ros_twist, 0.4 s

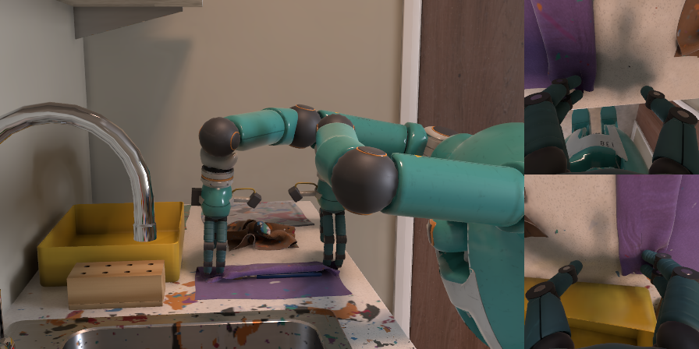R 602 -36 34, 6 -18 -98, 3 98 -17, 84, tips 0 -51 146, 12 50 147, -12 50 147. L 376 -46 35, 0 -18 -98, -4 -98 18, 84, tips 0 51 146, 12 -50 147, -12 -50 147. Base. Camera 637 1159 412, -11 -98 -18, -99 11 -1

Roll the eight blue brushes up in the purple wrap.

right_twist: {linear: {x: 0.000, y: -0.001, z: -0.005}, angular: {x: 0.00, y: 0.00, z: 0.00}}
right_gripper: {position: 0.085}
right_thumb: {thumb_x: 0.000, thumb_y: 0.000, thumb_z: 0.000}
right_index: {index_x: 0.000, index_y: 0.000, index_z: 0.000}
right_middle: {middle_x: 0.000, middle_y: 0.000, middle_z: 0.000}
left_twist: {linear: {x: 0.000, y: 0.000, z: -0.003}, angular: {x: 0.00, y: 0.00, z: 0.00}}
left_gripper: {position: 0.085}
left_thumb: {thumb_x: 0.000, thumb_y: 0.000, thumb_z: 0.000}
left_index: {index_x: 0.000, index_y: 0.000, index_z: 0.000}
left_middle: {middle_x: 0.000, middle_y: 0.000, middle_z: 0.000}
cmd_vel: {linear: {x: 0.000, y: 0.000}, angular: {z: 0.000}}
